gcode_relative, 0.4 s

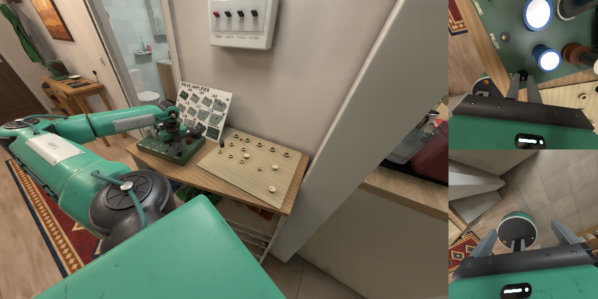R 551 -186 250, 0 0 -100, 0 -100 0, 110. L 277 661 81, 0 0 -100, 100 -6 0, 15. Base. Head 52 40. Camera 106 69 566, 47 60 -64, 79 -62 0

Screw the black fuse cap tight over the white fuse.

T2 G91 G1 X0.2 Y-0.1 Z16.2
